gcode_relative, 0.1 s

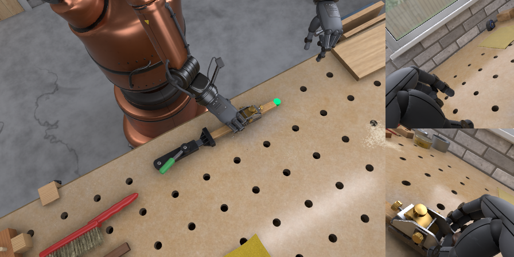R 552 117 36, 14 42 -90, 98 6 18, 30, tips 12 16 104, 16 59 105, 3 58 105, -11 57 102. L 545 329 184, 21 -38 -90, -95 14 -27, 26, tips 12 -13 104, 13 -66 105, 5 -37 62, -8 -34 56. Camera 868 -122 826, -41 13 -90, 47 88 -9

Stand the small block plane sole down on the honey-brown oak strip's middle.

T1 G91 G1 X0.2 Y-0.2 Z-2.1 A0.0 B0.0 C0.0 S15.4
T2 G91 G1 X0.0 Y0.0 Z0.0 A0.0 B0.0 C0.0 S25.4
